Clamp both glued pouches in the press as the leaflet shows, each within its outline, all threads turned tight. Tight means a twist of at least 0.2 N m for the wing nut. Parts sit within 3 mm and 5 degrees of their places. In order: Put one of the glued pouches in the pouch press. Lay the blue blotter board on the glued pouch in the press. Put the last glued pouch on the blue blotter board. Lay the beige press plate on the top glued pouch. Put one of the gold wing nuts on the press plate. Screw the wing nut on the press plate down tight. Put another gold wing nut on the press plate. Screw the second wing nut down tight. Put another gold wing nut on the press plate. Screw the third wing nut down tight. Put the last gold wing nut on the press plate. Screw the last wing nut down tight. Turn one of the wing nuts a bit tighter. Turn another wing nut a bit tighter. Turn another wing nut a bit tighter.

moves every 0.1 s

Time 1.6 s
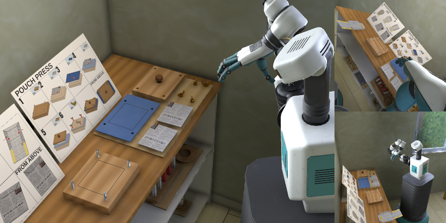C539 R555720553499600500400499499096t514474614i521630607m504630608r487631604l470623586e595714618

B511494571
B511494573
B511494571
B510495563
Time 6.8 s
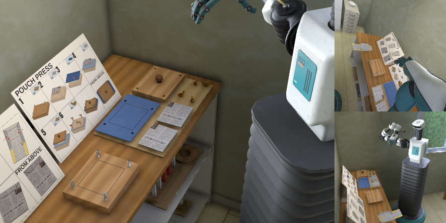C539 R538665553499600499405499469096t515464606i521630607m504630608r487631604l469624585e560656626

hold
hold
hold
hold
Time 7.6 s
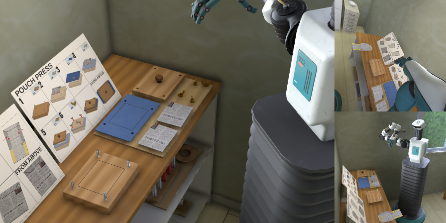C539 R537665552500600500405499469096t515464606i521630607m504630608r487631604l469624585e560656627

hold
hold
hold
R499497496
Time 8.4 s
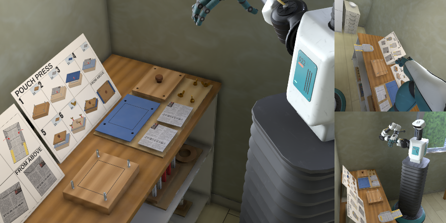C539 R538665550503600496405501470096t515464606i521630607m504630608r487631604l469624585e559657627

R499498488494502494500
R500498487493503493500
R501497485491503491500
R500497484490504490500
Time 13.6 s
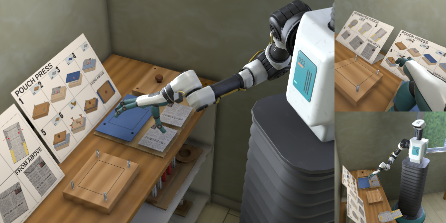C539 R472770562467590473406472519096t515464606i521630607m504630608r487631604l469624585e587732598

R515516517504511487500
R515513515505510488500
R514511515505509488500
R512508514505509490500
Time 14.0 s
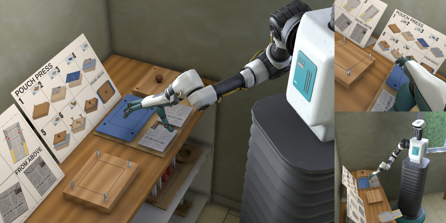C539 R479776570480596482406487532096t515464606i521630607m504630608r487631604l469624585e587732598

R511505513505508491500
R510502512506507492500
R508500512506505493500
R506498511506505494500
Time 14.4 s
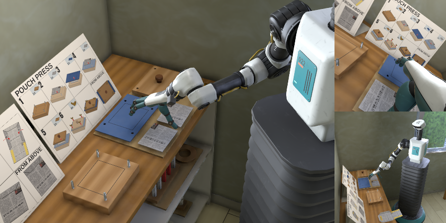C539 R483778576489599491408494540096t515464606i521630607m504630608r487631604l469624585e587731599

R506498510505505495500
R505497508505504496500
R505497507504503496500
R504497505503503497500
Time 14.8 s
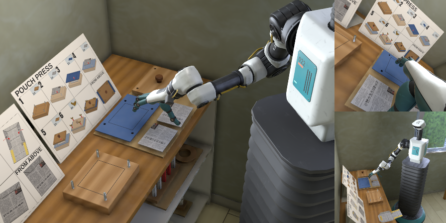C539 R486777580495600498411496545096t515464606i521630607m504630608r487631604l469624585e586731599

R504498504503502497500
R503498503503502498500
R501498502
R500498500
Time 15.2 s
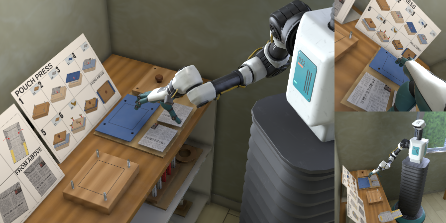C539 R487777582497600501412497547096t515464606i521630607m504630608r487631604l469624585e586731599

R500498499500500499500
R500499499
hold
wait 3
R500498498
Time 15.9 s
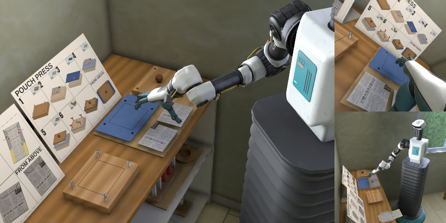C539 R487777582498600501412498547096t515464606i521630607m504630608r487631604l469624585e585731600

hold
R499498498
hold
hold
hold
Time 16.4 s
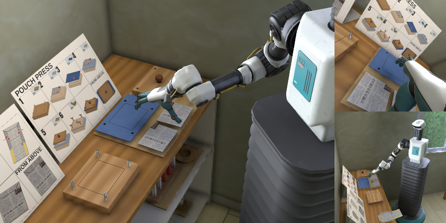C539 R487776582498600501412498547096t515464606i521630607m504630608r487631604l469624585e585731600

Rt500507507i500486511m500488510r500488510l502489511
Rt500512510
Rt500511509i500484511m500488510r500488509l502489510
Rt501509506m500495504
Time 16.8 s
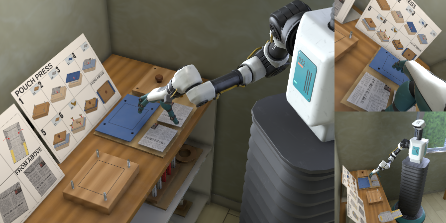C539 R487776582498600501412498547096t515475616i521614620m504618619r487618615l472610599e585731600

Rm500495504r500495503
Rt500504502m500495503r500496503
Rt500504502
Rt500503501i500496501m500495501r500498501
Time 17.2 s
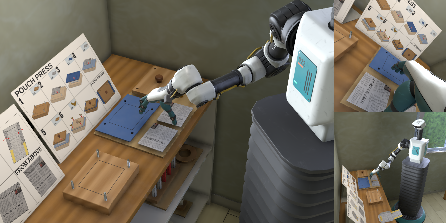C539 R487776582498600501412498547096t515481620i521611621m504612622r487613618l472609599e585731600

Rt500496497i500500499m500499500
Rt500503501i500499500
Rt500501501i500502500
Ri500501500m500501500
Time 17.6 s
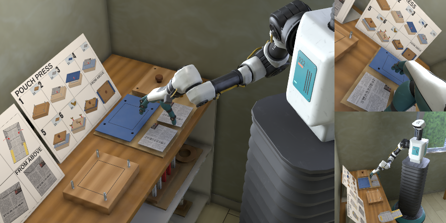C539 R487776582498600501412498547096t515482620i521611621m504611622r488612618l472609599e585731600

hold
hold
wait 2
R500505498
R499516497
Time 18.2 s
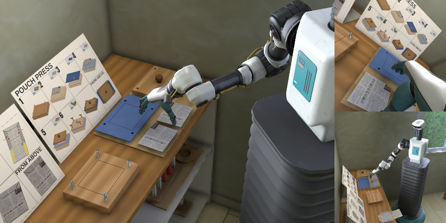C539 R487777582498600501412498547096t515482620i521611621m504612622r488612618l472609599e585732599

R499526496
R498532496501499500500
R498533496
R498531497
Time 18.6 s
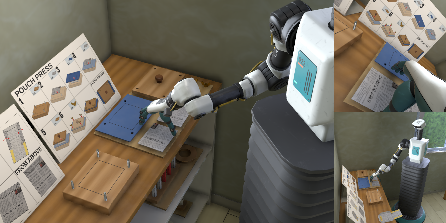C539 R486790580498600502411498546096t515482620i521611621m504612622r488612618l472609599e587738589

R500526498
R500518498
R500510498
R500504499
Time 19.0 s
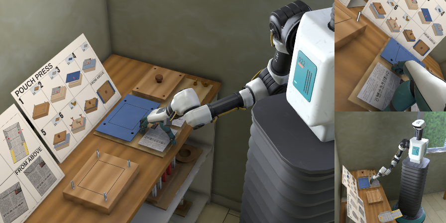C539 R486799580498600502411497546096t515482620i521611621m504612622r488612618l472609599e588741583

hold
hold
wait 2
Rt500504502i500496503m500494503r500495503l500492505
Rt500513504i500489504m500488503r500489503
